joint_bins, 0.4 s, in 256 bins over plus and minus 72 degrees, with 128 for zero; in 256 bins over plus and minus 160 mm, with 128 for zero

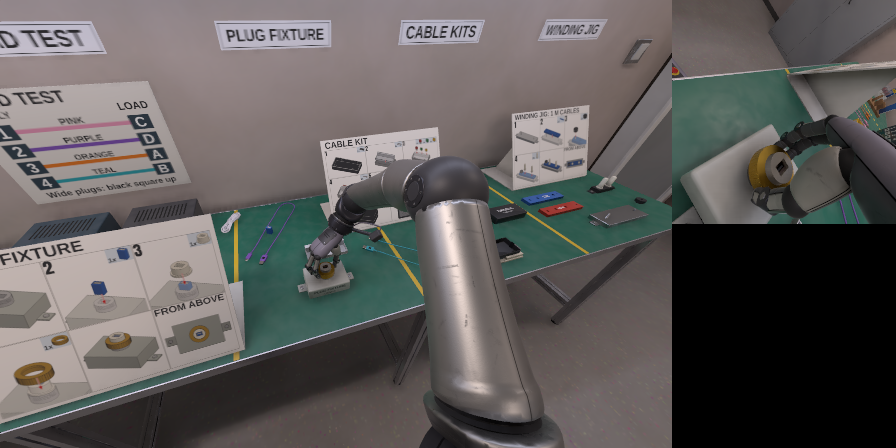R joints 132 23 -2 79 22 -66 -123, 506 -218 858, 0 0 -100, -6 100 0, 39, tips 12 13 105, 20 65 105, 4 65 105, -8 36 47. Torso joints 674. Base. Camera 126 -42 1357, 67 -37 -64, -48 -88 0

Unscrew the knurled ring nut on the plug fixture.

128 127 128 127 128 127 127 157 128 115 129 128 136 128 128 136 129 128 127 128 128 128 128 128
